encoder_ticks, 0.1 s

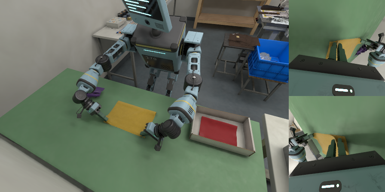R joints 115 14 -92 24 138 -75 4, 717 -120 23, 3 73 -68, -4 -68 -73, 9. L joints 115 18 -91 30 137 -73 6, 716 144 21, 6 -72 -69, 6 -69 73, 6. Torso joints 334. Base. Camera 1038 339 751, -60 -31 -73, -41 91 -5
3359,2202,998,2324,3623,1196,2092,9,3357,2253,1008,2384,3602,1218,2117,6,334,0,0,2048

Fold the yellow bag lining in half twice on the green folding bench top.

3363,2210,999,2333,3621,1193,2096,18,3361,2270,1008,2411,3598,1224,2127,18,334,0,0,2048
